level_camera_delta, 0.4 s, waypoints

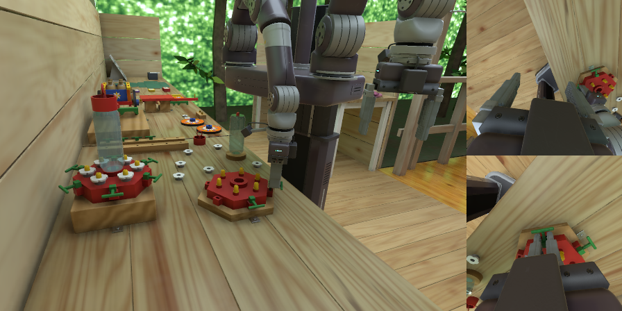R 126 339 680, 0 100 0, -16 0 -99, 13. L 314 139 518, 0 100 -1, -98 0 21, 94. Base. Camera 405, 1 37 93, 100 -4 0

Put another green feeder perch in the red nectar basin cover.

R500507500500500500487 L500500500 B500500500
